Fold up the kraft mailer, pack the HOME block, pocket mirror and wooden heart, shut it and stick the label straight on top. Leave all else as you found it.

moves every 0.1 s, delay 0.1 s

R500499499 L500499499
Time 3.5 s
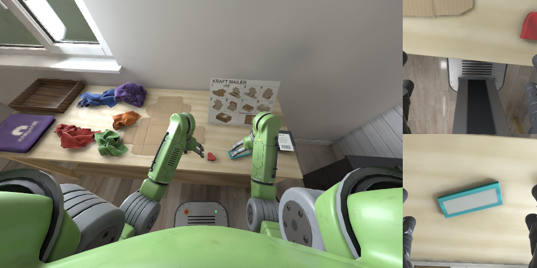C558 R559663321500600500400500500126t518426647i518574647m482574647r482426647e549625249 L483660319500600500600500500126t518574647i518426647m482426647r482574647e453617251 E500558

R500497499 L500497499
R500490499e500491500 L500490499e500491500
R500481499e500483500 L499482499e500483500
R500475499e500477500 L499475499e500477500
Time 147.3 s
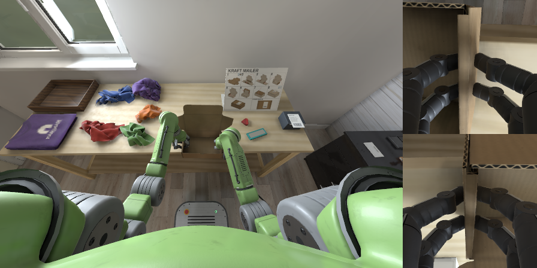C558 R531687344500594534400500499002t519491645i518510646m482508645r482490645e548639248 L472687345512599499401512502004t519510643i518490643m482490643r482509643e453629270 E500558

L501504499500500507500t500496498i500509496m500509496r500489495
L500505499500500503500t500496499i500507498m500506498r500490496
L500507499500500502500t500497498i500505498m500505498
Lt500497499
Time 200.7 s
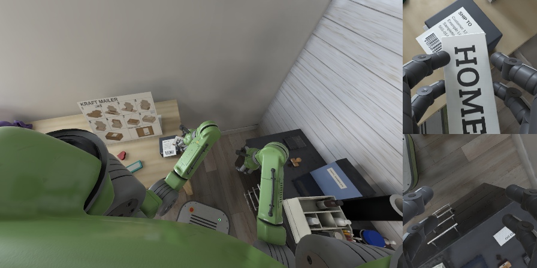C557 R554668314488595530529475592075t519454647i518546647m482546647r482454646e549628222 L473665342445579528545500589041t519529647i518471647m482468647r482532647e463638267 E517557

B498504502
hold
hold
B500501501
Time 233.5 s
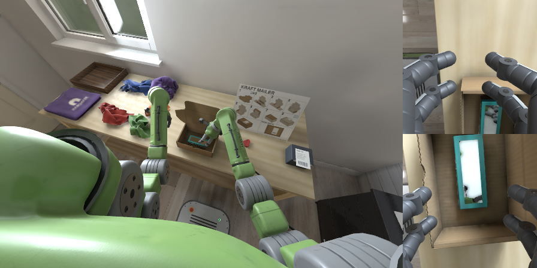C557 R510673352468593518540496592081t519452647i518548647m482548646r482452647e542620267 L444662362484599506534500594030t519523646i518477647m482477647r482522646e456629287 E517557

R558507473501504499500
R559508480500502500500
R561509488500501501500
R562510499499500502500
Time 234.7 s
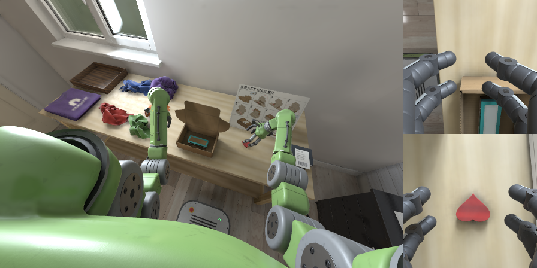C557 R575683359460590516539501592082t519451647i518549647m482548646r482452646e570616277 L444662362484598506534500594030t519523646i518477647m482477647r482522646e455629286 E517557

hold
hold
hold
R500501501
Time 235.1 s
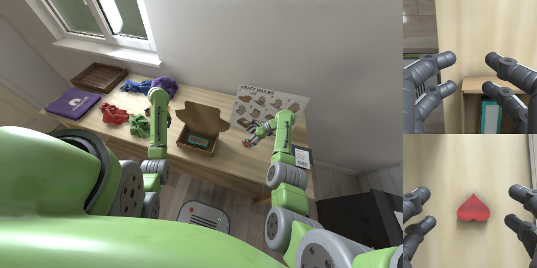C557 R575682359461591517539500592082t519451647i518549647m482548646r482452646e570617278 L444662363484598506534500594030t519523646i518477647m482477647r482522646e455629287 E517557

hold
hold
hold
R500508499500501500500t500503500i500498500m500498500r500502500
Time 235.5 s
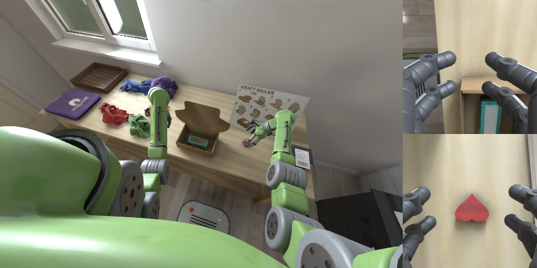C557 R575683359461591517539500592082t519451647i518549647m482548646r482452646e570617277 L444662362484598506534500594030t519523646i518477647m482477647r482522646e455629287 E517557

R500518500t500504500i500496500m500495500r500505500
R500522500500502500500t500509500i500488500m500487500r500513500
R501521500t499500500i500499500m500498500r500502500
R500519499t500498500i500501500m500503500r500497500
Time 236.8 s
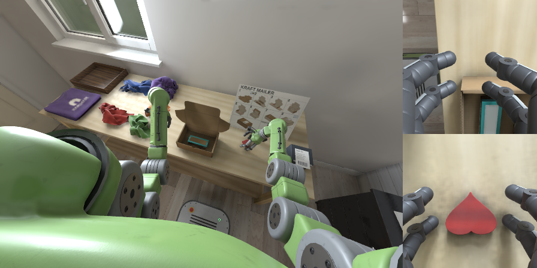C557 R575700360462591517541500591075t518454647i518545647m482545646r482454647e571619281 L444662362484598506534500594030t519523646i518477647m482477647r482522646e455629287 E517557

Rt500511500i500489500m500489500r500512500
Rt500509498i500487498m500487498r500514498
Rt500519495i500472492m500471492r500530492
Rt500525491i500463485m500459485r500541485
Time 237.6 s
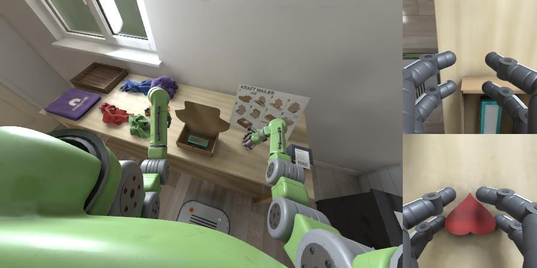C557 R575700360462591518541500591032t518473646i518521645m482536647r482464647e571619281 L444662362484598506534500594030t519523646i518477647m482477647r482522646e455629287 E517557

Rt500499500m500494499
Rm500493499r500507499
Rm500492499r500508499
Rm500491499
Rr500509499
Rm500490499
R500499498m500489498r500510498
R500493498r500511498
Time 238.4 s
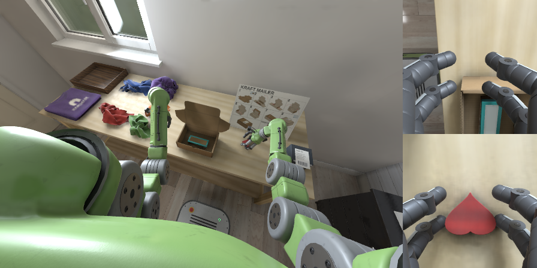C557 R575700360462591517541500591047t518468647i518531647m482536647r482465647e571619281 L444662362484598506534500594030t519523646i518477647m482477647r482522646e455629287 E517557

R500485499m500488498
R500474500r500512498
R496468497m500487498
R483465490r500513498e488506484
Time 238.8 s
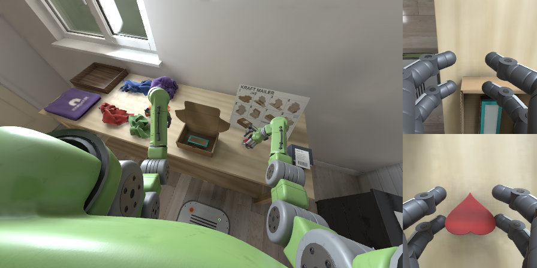C557 R575694360462591518542500591047t518468647i518531647m482535647r482465647e571619279 L444662362484598506534500594030t519523646i518477647m482477647r482522646e455629287 E517557

R468467482m500486497r500514497e481509476 Le500501501
R459469479
R456471479m500485497r500515497
R454475479499498501500
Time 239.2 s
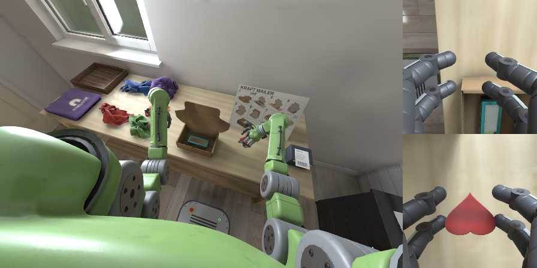C557 R564681354462591518542499591048t518468647i518531647m482535647r482465647e563622269 L444663362484598506534500594030t519523646i518477647m482477647r482522646e455630287 E517557

R453477481m500484497r500516497
R450481484499498501500
R448486488500498501500m500483497r500517497
R446492493500497501500r500517496
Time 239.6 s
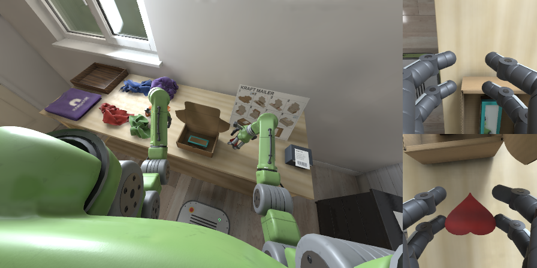C557 R544671347462591517540499592048t518468647i518531647m482535647r482465647e555623260 L444663363484598506534500594030t519523646i518477647m482477647r482522646e455630287 E517557

R445497499499497501500m500482496r500518496
R446502506499497501500
R448505512500498501500m500481496r500519496
R450508518501498500500
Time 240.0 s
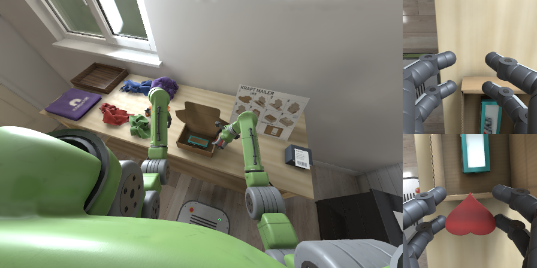C557 R521670347461591515537500593048t518468647i518531647m482535647r482465647e549622261 L444663363484598506534500594030t519523646i518477647m482477647r482522646e455630287 E517557

R452510522501498500500m500480496
R454511526501498501500r500520496
R458510526501498501500m500479495r500520495
R475505517r500521495e487495522
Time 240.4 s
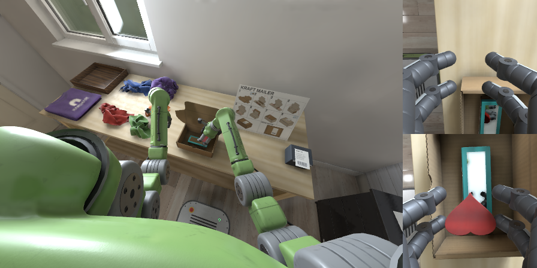C557 R500675356461591514534500594048t518468647i518531647m482535647r482465647e541619272 L444663363484598506534500594030t519523646i518477647m482477647r482522646e455630287 E517557

Rm500478495
R501499499r500522495
Rm500477495
Rr500523495
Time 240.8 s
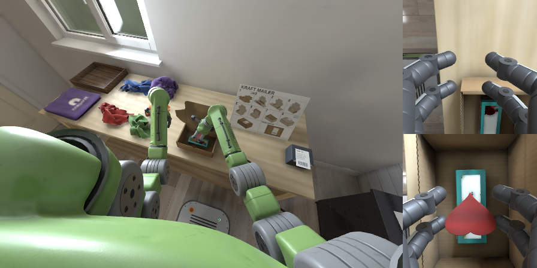C557 R494675360460591514533500594048t518468647i518531647m482535647r482465647e538617276 L444662362484599506534500594030t519523646i518477647m482477647r482522646e456630287 E517557

Rm500476494
Rr500524494
hold
Rm500475494
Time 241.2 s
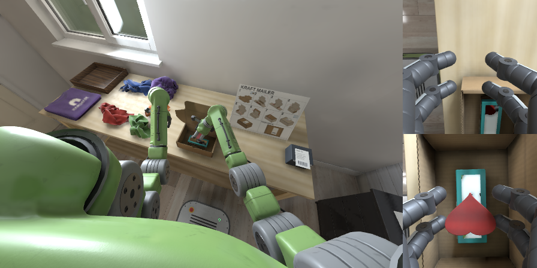C557 R494675361460591514533500594048t518468647i518531647m482535647r482465647e538617277 L444662362484599506534500594030t519523646i518477647m482477647r482522646e455630287 E517557

Rr500525494
R501502498m500474494
R501513499m500474493
R501524499r500526493
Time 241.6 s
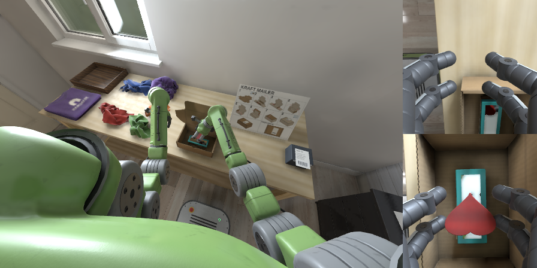C557 R494676361460591514533500594048t518468647i518531647m482534647r482465647e538617277 L444662362484599506534500594030t519523646i518477647m482477647r482522646e456630287 E517557

R500529499m500473493
R501527499r500527493
R501522499
R501515499t500496500i500505500m500476494r500523494
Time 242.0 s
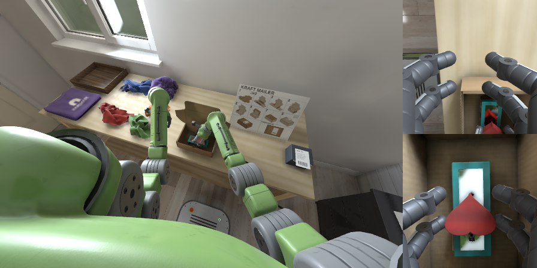C557 R494688360460591514533500594048t518468647i518531647m482534647r482465647e537620277 L444662362484599506534500594030t519523646i518477647m482477647r482522646e456630287 E517557

R501507498t500490500i500510500m500483495r500517496
Rt500490500i500510500m500485496r500515496
Rm500486496r500514497
R500499499m500487497r500513497
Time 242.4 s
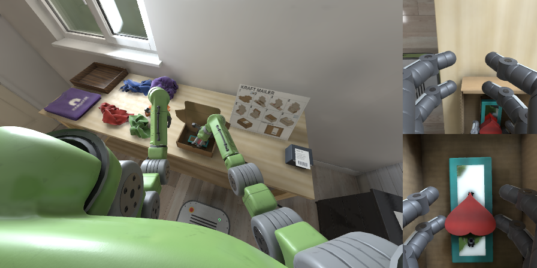C557 R494691361460591514533500594066t518459647i518540647m482535646r482465646e537621278 L444662362484599506534500594030t519523646i518477647m482477647r482522646e456630287 E517557

Rm500489498r500511498
Rm500490498r500510498
Rm500492498r500509498
Rm500493499r500507499
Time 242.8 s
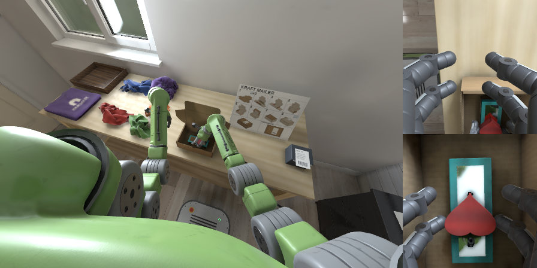C557 R494692361460591514533500594068t518458647i518542647m482535646r482465646e537620278 L444662362484599506534500594030t519523646i518477647m482477646r482522646e456630287 E517557

Rm500494499r500506499
Rm500495499r500504499
Rm500497500r500503499
Rm500498500r500502500
Rm500499500r500501500
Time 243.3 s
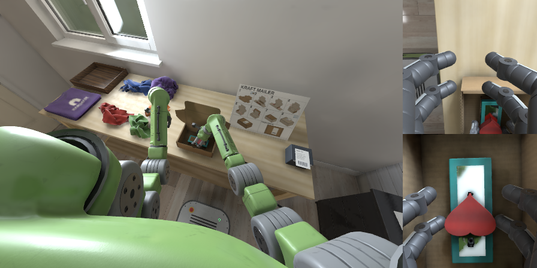C557 R494692361460591514533500594068t518458647i518542647m482536646r482464646e537620278 L444662362484599506534500594030t519523646i518477647m482477647r482522646e456630287 E517557

Rm500501500r500499500
Rr500499500
Rm500502500r500498500
Rm500504501r500497501
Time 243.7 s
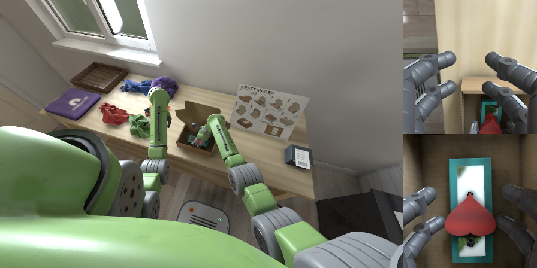C557 R494691361460591514533500594068t518458647i518542647m482537646r482463646e537620278 L444662362484599506534500594030t519523646i518477647m482477647r482522646e456630287 E517557

Rm500505501r500496501
Rr500496500
hold
hold
Rr500499500
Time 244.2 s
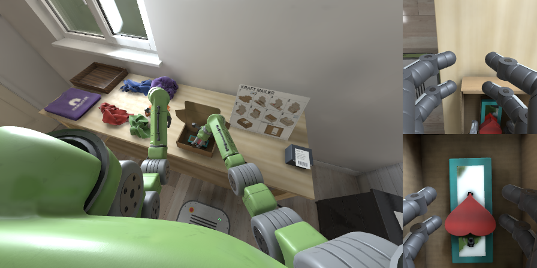C557 R494691361460591514533500594068t518458647i518542647m482542647r482458646e537620278 L444662362484599506534500594030t519523646i518477647m482477647r482522646e456630287 E517557

hold
R501499498
hold
R501499498
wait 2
R501487499
R501475499
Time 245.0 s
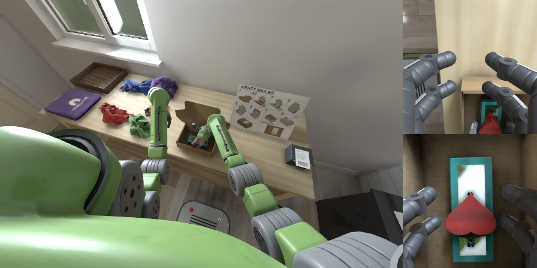C557 R494691360460591514533500594068t518457647i518542647m482542647r482458646e537621277 L444662362484599506534500594030t519523646i518477647m482477647r482522646e456630287 E517557

R501469499
R500468498
R500466499
R502467497500497500500t500503500i500497500m500497500r500503500
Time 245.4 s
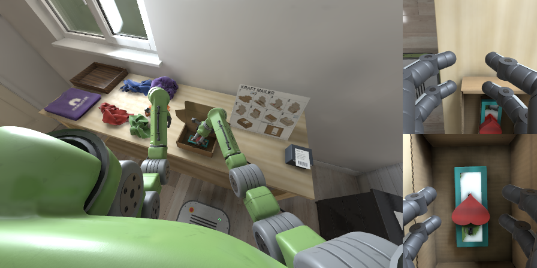C557 R494678360460591515533499594069t518457647i518542647m482542647r482458646e538618276 L444662362484599506534500594030t519523646i518477647m482477647r482522646e456630287 E517557

R508470490503484500500t500508500i500492500m500492500r500508500
R515474481507470500500t500512500i500488500m500488500r500512500
R520474480510463499500t500512500i500488500m500488500r500512500
R521473484510462498500t500512500i500488500m500487500r500512500
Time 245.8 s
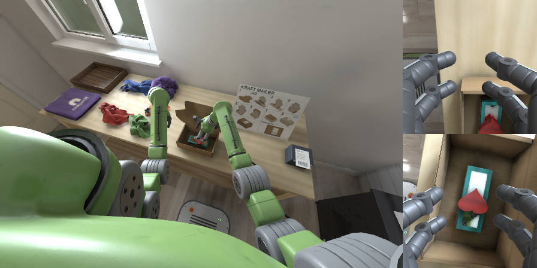C557 R498666355457590510505492600051t518467647i518533647m482533647r482466647e540616274 L444662362484599506534500594030t519523646i518477647m482477646r482522646e456630287 E517557

R522471490510462496500t500504499i500495499m500495499r500505499
R523470494510461494500t500515496i500479494m500479493r500521494
R523470498510462492500t500503500i500496500m500497500r500503500e502484515
R524470501510462491500t500507499i500490498m500489498r500510498e501483516
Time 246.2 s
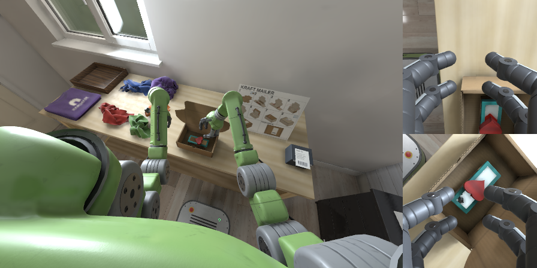C557 R507653352461592501451478585022t518480645i518518644m482517644r482481644e543612275 L444662363484599506534500594030t519523646i518477647m482477647r482522646e455630287 E517557

R525471504510463490500t500496502i500506503m500506503r500495503e500482517
R526470506510463490500
R526471507510462490500e500475515
R526472509509462490500
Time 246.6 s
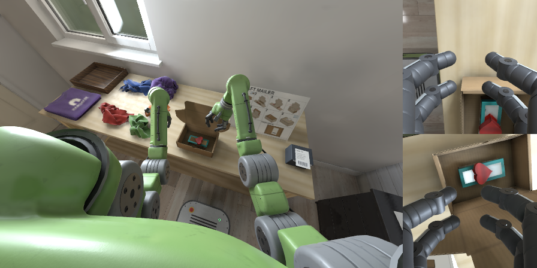C557 R518641354474597498413478543026t518478646i518521647m482520646r482479646e543605281 L444662362484599506534500594030t519523646i518477647m482477647r482522646e455630287 E517557

R526473511509463490500i500501500
R526476512508463491500
R527476513507463491500
R527478513506463492500
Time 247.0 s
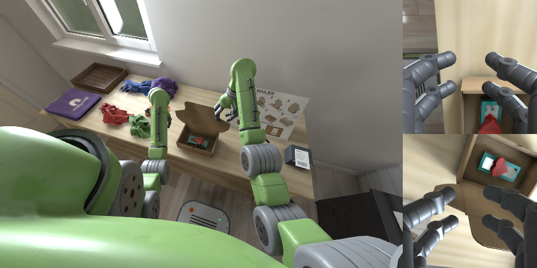C557 R529631359488599500401488487028t518478647i518522647m482521647r482478647e544598286 L444663362484599506534500594030t519523646i518477647m482477647r482522646e455630287 E517557

R527479513505462493500
R527481514504462494500
R527483515502461495500
R526485514500461496500
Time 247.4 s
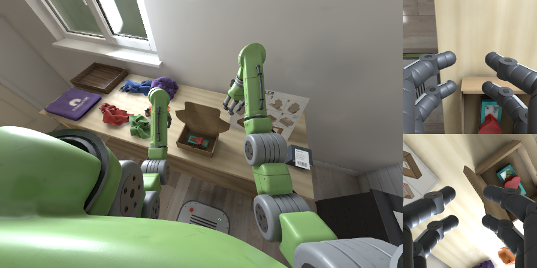C557 R541623366497600502423499436028t518478647i518522647m482521647r482478647e546591292 L444663362484599506534500594030t519523646i518477647m482477647r482522646e455630287 E517557

R526487515499461498500
R524490514498464499500
R516493507499477499500
R506497501500491499500
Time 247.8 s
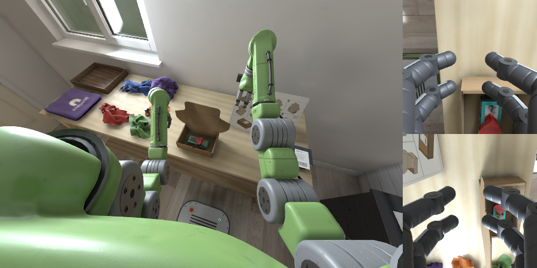C557 R551619372499600498467498406028t518478647i518522647m482521647r482478647e550583300 L444663362484598506534500594030t519523646i518477647m482477647r482522646e455630287 E517557

hold
hold
hold
hold
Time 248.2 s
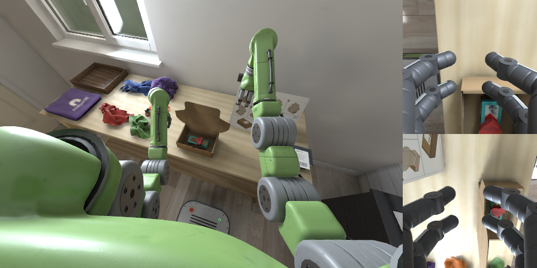C557 R552618372500600499470499405028t518478647i518522647m482521647r482478647e551583301 L444663362484599506534500594030t519523646i518477647m482477647r482522646e455630287 E517557

B499503500
R501499498 B498511499
B495523498
B493535497
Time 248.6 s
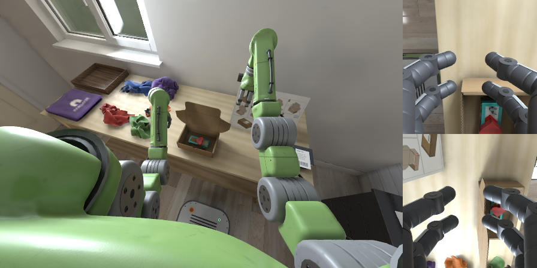C557 R551619372500600499470499405028t518478647i518522647m482521647r482478647e550583301 L443663362483598506534500594030t519523646i518477647m482477646r482522646e454630287 E517557

B491544497
B490550497
B488554496
B489554495
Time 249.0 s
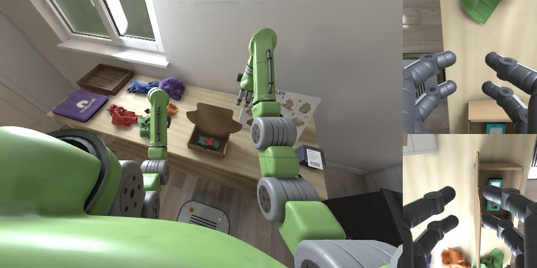C557 R551618372500600499470499405028t518478647i518522647m482521647r482478647e553583300 L444663362484599506534500594030t519523646i518477647m482477647r482522646e458630286 E517557

B490550496
B491544497
B492536497
B494526498
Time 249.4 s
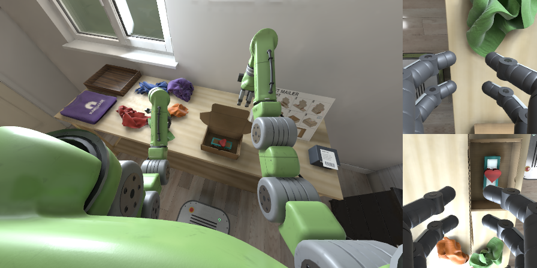C557 R552618372501600499470499405028t518478647i518522647m482521647r482478647e554583300 L445663362484599506534500594030t519523646i518477647m482477647r482522646e459630286 E517557

B497513499
hold
hold
hold
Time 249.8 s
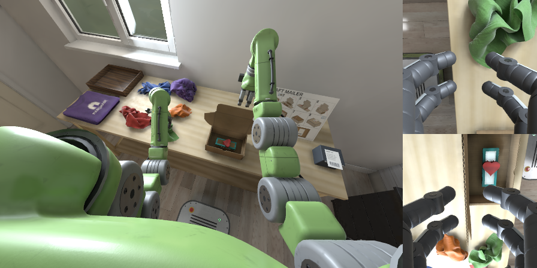C557 R553618372501600499470499405028t518478647i518522647m482521647r482478647e553583300 L446663362484599506534500594030t519523646i518477647m482477647r482522646e457630287 E517557

hold
hold
hold
hold
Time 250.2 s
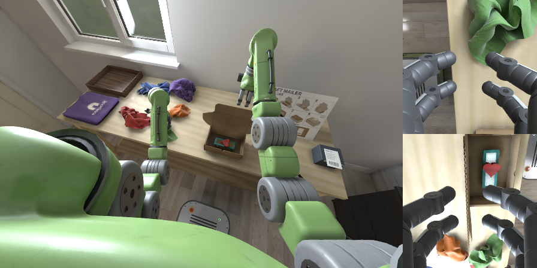C557 R551618372500600499470499405028t518478647i518522647m482521647r482478647e550583300 L444663362484598506534500594030t519523646i518477647m482477647r482522646e455630287 E517557

hold
hold
hold
R501501499 L520495513500498491500
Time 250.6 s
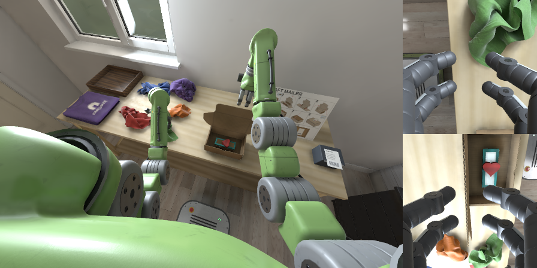C557 R552618372500600499470499405028t518478647i518522647m482521647r482478647e551583300 L444663362484599506534500594030t519523646i518477647m482477647r482522646e455630287 E517557

R500503500 L538492527499495483500
R501505500 L547491533497496479500
R502506501 L548492532496497479500
R502505501e501501502 L549491532496498478500
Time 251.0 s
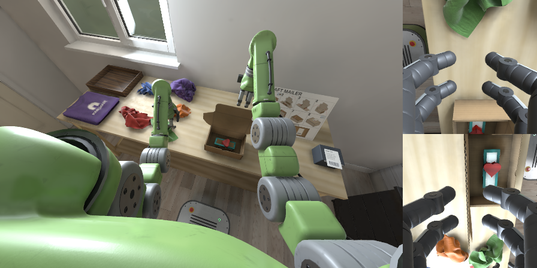C557 R552620373500600499470499405028t518478647i518522647m482521647r482478647e551584301 L460661373507600502529496596030t519523646i518477647m482477647r482523646e456624296 E517557

R502504499e501499500 L550491530495500478500
R502504499501501500500e501499499 L552490527494501478500
R502505499 L553488524493502477500
R502504500 L553485521492503476500
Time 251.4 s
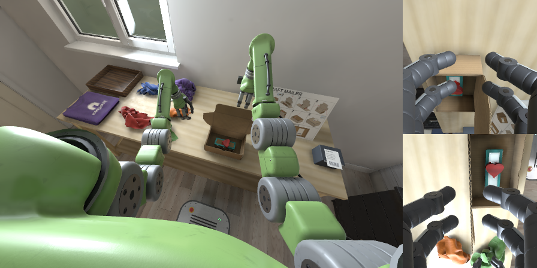C557 R552623374500600499469499405028t518478647i518522647m482521647r482478647e551584300 L483657385537593492527497596030t519523646i518477647m482477646r482523646e457614312 E517557

R502504500 L549484517491503477500
L531488509494502485500
L512494502
hold
